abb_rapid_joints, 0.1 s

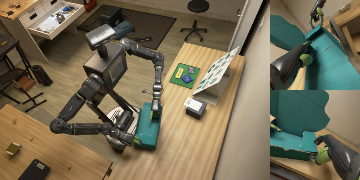R joints -46 73 25 129 36 -32 52, 400 -337 932, 27 22 -94, 96 0 28, 53, tips 17 26 124, 24 95 124, 5 93 125, -10 41 66, -21 39 59. L joints 50 29 -80 101 56 -28 0, 422 -80 861, 12 -36 -93, -32 87 -37, 0, tips 20 -89 78, 32 -139 102, 6 -40 64, -10 -38 58, -22 -38 54. Torso joints 453. Base. Camera 751 -705 2138, -36 49 -79, 87 47 -11
T_ROB_R: MoveAbsJ [-45.9,72.8,24.8,129.3,36.5,-31.6,52.2], vmax, fine, tool0;
T_ROB_R: g_MoveTo 52.7;
T_ROB_R: Set_thumb [17.5,26.2,123.6];
T_ROB_R: Set_index [24.2,94.6,124.0];
T_ROB_R: Set_middle [5.2,93.2,124.8];
T_ROB_R: Set_ring [-9.6,40.5,65.6];
T_ROB_R: Set_little [-21.5,39.2,59.5];
T_ROB_L: MoveAbsJ [50.5,28.8,-79.7,100.9,55.7,-27.7,-0.2], vmax, fine, tool0;
T_ROB_L: g_MoveTo 0.0;
T_ROB_L: Set_thumb [19.8,-88.7,77.7];
T_ROB_L: Set_index [32.5,-139.4,101.6];
T_ROB_L: Set_middle [5.7,-40.1,64.2];
T_ROB_L: Set_ring [-10.4,-37.7,58.4];
T_ROB_L: Set_little [-22.1,-37.8,54.4];
Set_torso [452.6];
Set_base [0.0,0.0,0.0];

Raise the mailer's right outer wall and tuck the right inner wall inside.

T_ROB_R: MoveAbsJ [-45.9,73.2,24.5,129.1,36.8,-31.5,52.2], vmax, fine, tool0;
T_ROB_R: g_MoveTo 50.0;
T_ROB_R: Set_thumb [17.4,26.9,123.0];
T_ROB_R: Set_index [23.5,92.6,124.3];
T_ROB_R: Set_middle [5.8,90.9,124.9];
T_ROB_R: Set_little [-21.7,39.8,58.9];
T_ROB_L: MoveAbsJ [52.3,29.4,-80.5,100.0,59.2,-27.0,-2.3], vmax, fine, tool0;
T_ROB_L: Set_thumb [19.2,-89.4,76.8];
T_ROB_L: Set_index [20.2,-144.7,94.8];
T_ROB_L: Set_middle [5.5,-40.0,64.0];
T_ROB_L: Set_ring [-10.4,-37.8,58.2];
T_ROB_L: Set_little [-21.9,-37.8,54.4];
